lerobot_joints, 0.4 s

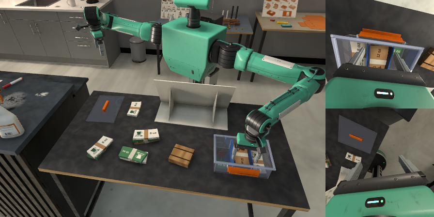R joints 106 78 -76 118 -73 114 -112, 423 -416 324, 0 -1 -100, -39 -92 1, 110. L joints 90 94 -97 111 86 -78 -133, 440 559 94, 9 0 -100, 48 -87 5, 86. Torso joints 666. Base. Camera 1127 690 893, -58 -51 -64, -64 77 -2
{"right_j1.pos": 105.5, "right_j2.pos": 77.9, "right_j3.pos": -75.8, "right_j4.pos": 118.4, "right_j5.pos": -72.6, "right_j6.pos": 114.2, "right_j7.pos": -112.4, "right_grip.pos": 100, "left_j1.pos": 90.2, "left_j2.pos": 94.1, "left_j3.pos": -97.0, "left_j4.pos": 111.4, "left_j5.pos": 86.0, "left_j6.pos": -78.4, "left_j7.pos": -133.3, "left_grip.pos": 78, "t1.pos": 666.2, "forward.pos": 0.0, "left.pos": 0.0, "turn_left.pos": 0.0}

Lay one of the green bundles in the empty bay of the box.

{"right_j1.pos": 105.5, "right_j2.pos": 77.9, "right_j3.pos": -75.8, "right_j4.pos": 118.4, "right_j5.pos": -72.6, "right_j6.pos": 114.2, "right_j7.pos": -112.5, "right_grip.pos": 100, "left_j1.pos": 91.1, "left_j2.pos": 94.4, "left_j3.pos": -95.1, "left_j4.pos": 111.8, "left_j5.pos": 86.9, "left_j6.pos": -80.9, "left_j7.pos": -133.4, "left_grip.pos": 78, "t1.pos": 666.3, "forward.pos": 0.1, "left.pos": -0.1, "turn_left.pos": 0.0}
